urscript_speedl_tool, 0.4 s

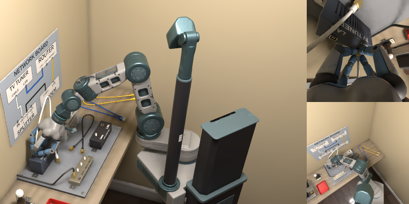R -388 1196 1199, -52 81 -27, -19 -42 -89, 13, tips 0 -15 157, 17 0 157, 0 17 157, -16 0 157. Base. Camera 1312, 4 61 79, 100 -7 0

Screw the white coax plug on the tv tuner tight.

speedl(in_tool([0.002, 0.006, 0.000, 0.72, -0.72, 1.38]), a=5)
rq_move(255)
set_thumb([0.000, 0.019, -0.008])
set_index([-0.021, 0.000, -0.014])
set_middle([0.000, -0.023, -0.014])
set_ring([0.022, 0.000, -0.014])
set_base([0.000, 0.000, 0.000])
